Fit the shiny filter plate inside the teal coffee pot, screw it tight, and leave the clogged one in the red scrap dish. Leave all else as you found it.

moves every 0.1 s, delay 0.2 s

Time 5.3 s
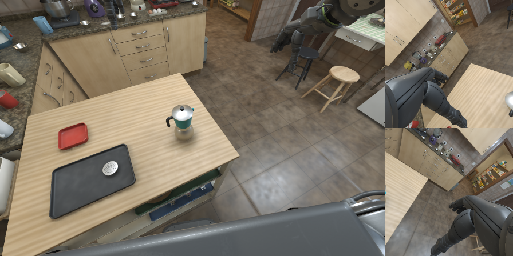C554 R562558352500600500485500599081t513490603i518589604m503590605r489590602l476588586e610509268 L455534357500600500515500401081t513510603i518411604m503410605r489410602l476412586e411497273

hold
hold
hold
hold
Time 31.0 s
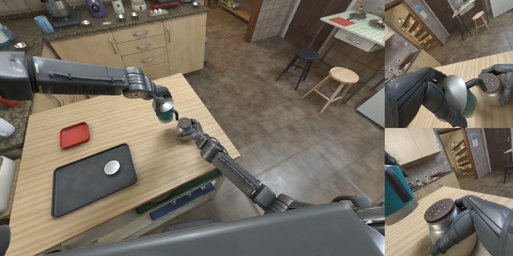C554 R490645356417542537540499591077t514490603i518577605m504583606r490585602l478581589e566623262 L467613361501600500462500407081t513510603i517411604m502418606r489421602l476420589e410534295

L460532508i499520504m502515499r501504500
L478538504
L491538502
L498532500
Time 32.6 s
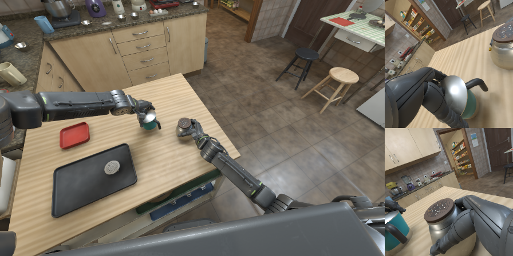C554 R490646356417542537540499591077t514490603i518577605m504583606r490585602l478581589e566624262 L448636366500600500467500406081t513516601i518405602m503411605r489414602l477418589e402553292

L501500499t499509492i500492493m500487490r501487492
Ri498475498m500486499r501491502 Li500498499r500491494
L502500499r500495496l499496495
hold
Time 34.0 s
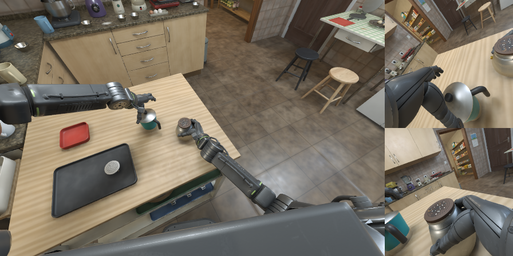C554 R490646356417542537540499591077t514490603i518577605m505583606r491585603l478581589e566624262 L449626365500600500467500406081t512531589i518391590m503390591r489390588l475396571e400547291

L568494483t500494504i500513508m500512508r500512508l500505505
L568499483t500496502i500506503m500506503r500506503l500505504
L563502484t500495502i500505503m500505502r500505502e536505519
L552505487t500494503
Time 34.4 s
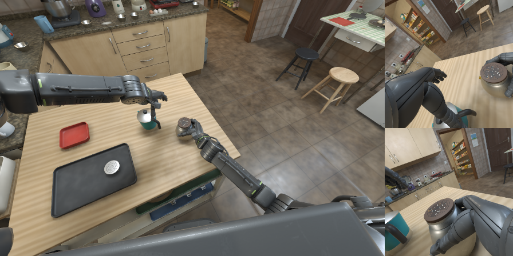C554 R490645356417542537540499591077t514490603i518577606m505583606r491585603l478581589e566624262 L468619361500600500467500406081t513520599i518404601m503404603r489404599l476407582e407543295

L540509489t500498501i500503501
L525512493t500489503i500509503m500505501
L513514496t500497501i500501500m499500500
L504511498t500490503i500504502m500503501
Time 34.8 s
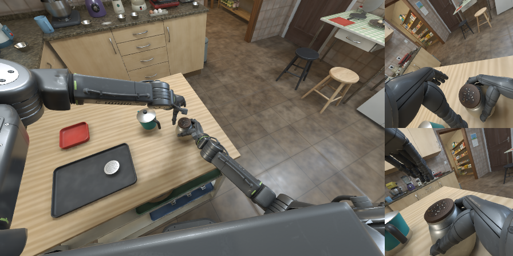C554 R490645356417542537540499591077t514490603i518577606m505583606r491585603l478581589e566624262 L487621356499600500467500406081t512514602i518410604m503409605r489409601l476411585e419545301

Lt500503500i500496499m500498500
hold
hold
hold
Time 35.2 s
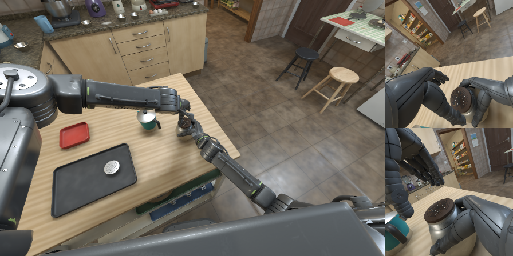C554 R490645356417542537540499591077t514490603i518577606m505583606r491585603l478581589e566624262 L491625355500600500467500406081t512507604i518413605m503411605r489409601l476411585e421549302

hold
hold
hold
L499499500
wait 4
Lr500501501
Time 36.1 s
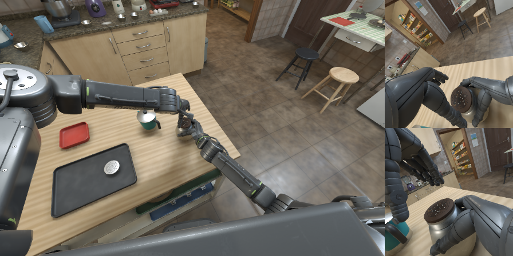C554 R490645356417542537540499591077t514490603i518577606m505583606r491585603l478581589e566624262 L490625355500600500467500406081t512511603i518410604m503410605r489409601l476411585e421549302

Li501500500m501500500r500519501l500506503
Lt500499500i502500500r501545489l503531505
Lm502501500r502553464l506552489
Li501500500r502534456l505546464
Lr501512470l504522462
Ll501504479
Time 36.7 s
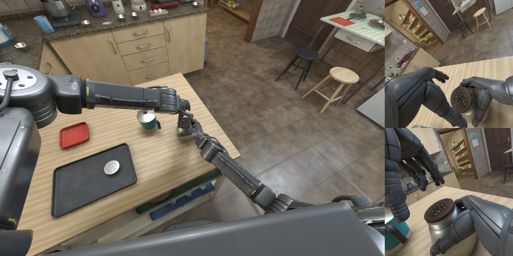C554 R490645356417542537540499591077t514490603i518577606m505583606r491585603l478581589e566624262 L490625355500600500467500406081t512510603i519411604m504410605r490455588l478445589e421549302

Lr500500498
Lr500500498l500500498
Ll500500498
Lr500500498
Rl501498501 Ll500500499
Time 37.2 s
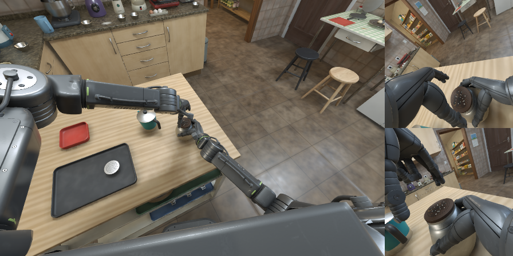C554 R490645356417542537540499591077t514490603i518577606m505583606r491585603l478581589e566624262 L490625355500600500467500406081t512510603i520410604m505410605r491467557l482468551e421549302

hold
Lr500499499l500499499
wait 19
L501506499t500494501i500507501m500506500
L501513499
L501518499t500495501m500505500
L500519499t500492502i500503501
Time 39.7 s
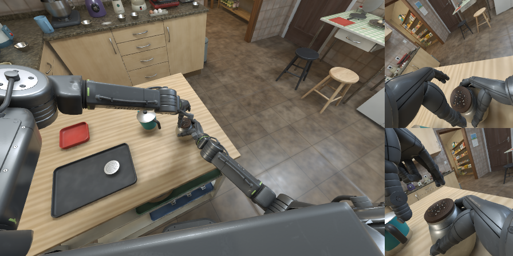C554 R490645356417542537540499591077t514490603i518577606m505583606r491585603l478581589e566624262 L491626355500600500467500406080t512507604i519415605m505414605r492466555l482467550e421549302

L500517499t500496500i500503500m500503500
L500513499t500495500i500505500m500506500e504508501
L500508499e504502501
Lt500495500i501504500m500505500e503500501
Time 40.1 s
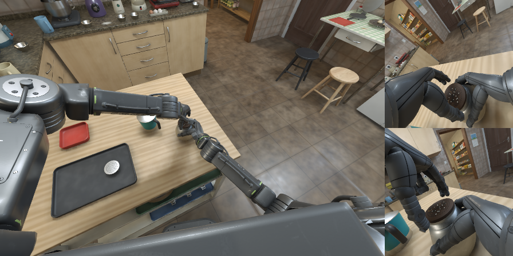C554 R490645356417542537540499591077t514490603i518577606m505583606r491585603l478581589e566624262 L491632355500600500467500406068t512500605i519420606m505418605r492466555l482467550e422554303

Lt500495500i501505500m500505500
Lt500495500i500505500m500505500
Lt500496500i500505500m500505500
Lt501500500i499500500m500500501
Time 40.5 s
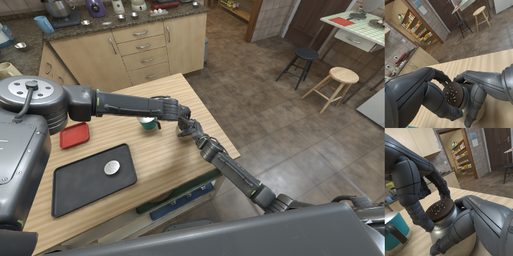C554 R490646356417542537540499591077t514490603i518577606m505583606r491585603l478581589e566624262 L491634355500600500467500406057t512495605i520426605m505425605r492466555l482467550e423555303

Lt500495500i500502500m500502500
Rt497534503l499498501 Lt500489500i500504500m500504500r500500498l500500498
Lt500486500i500506500m500506499l501500498
Lt501488499r500500497
Lt501488499i499507500m500507499l501500498
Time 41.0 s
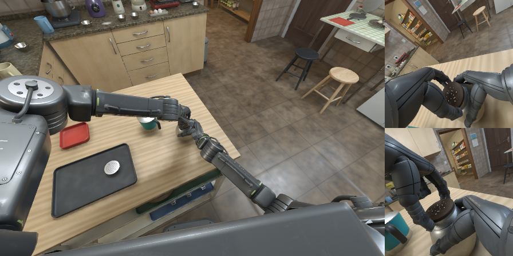C554 R490646356417542537540499591077t514490603i518577606m505583606r491585603l478581589e566624262 L491634355500600500467500406055t512494605i520427605m505426605r492466555l482467549e423554303

Lr500500498
L500500500r500500498l500500498
L500498500
L500489500r500500498l500500498
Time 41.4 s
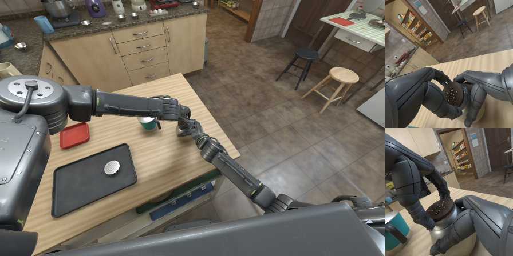C554 R490646356417542537540499591077t514490603i518577606m505583606r491585603l477581589e566624262 L491634355500600500467500406054t513493604i520427605m505427605r492467552l483467547e423554303

L498477499
L491464499r500500498l500499498
L481459498500498500500
L461465498500490500500e469475486
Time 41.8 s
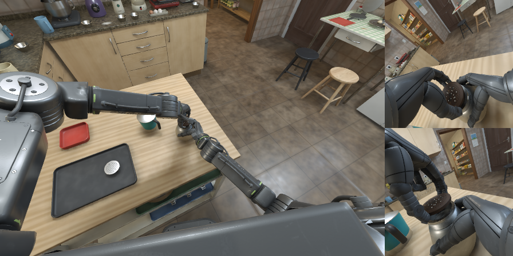C554 R490646356417542537540499591077t514490603i518577606m505583606r491585603l477581589e566624262 L490629355500600500467500406054t513494604i520427605m505427605r492467550l482467545e422552303

L443477497500482500500t500487499r500499499l500499499e462482481
L429488497500477500500e457489476
L424495496500476500500e458495474
L421499496500476500500e460498472
